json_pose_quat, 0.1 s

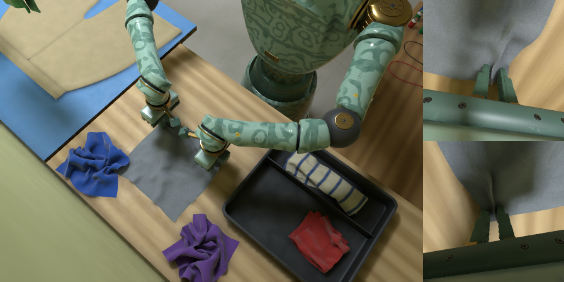R 581 -105 14, 0 1 -100, 100 -1 0, 15. L 582 95 14, -1 1 -100, -100 -6 1, 15. Base. Camera 856 305 933, -32 -26 -91, -65 76 1
{"right": {"position": [0.581, -0.105, 0.014], "rotation": [0.005, -0.710, -0.705, -0.004], "gripper": 0.015}, "left": {"position": [0.582, 0.095, 0.014], "rotation": [0.000, 0.729, -0.684, -0.007], "gripper": 0.015}, "base": [0.000, 0.000, 0.000]}

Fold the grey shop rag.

{"right": {"position": [0.583, -0.106, 0.010], "rotation": [0.005, -0.710, -0.704, -0.005], "gripper": 0.010}, "left": {"position": [0.585, 0.095, 0.010], "gripper": 0.010}}
